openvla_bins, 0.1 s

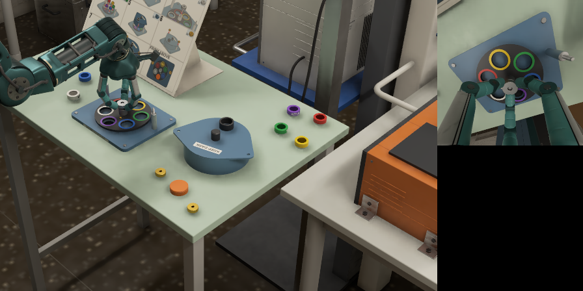R -244 -109 1844, -2 80 61, -14 60 -79, 22, tips 0 -20 152, 17 10 151, -16 9 151. Base. Camera 1979, 1 -79 -61

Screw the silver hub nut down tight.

129 127 129 128 141 138 12 128 123 131 133 132 132 122 130 131 128 128 128
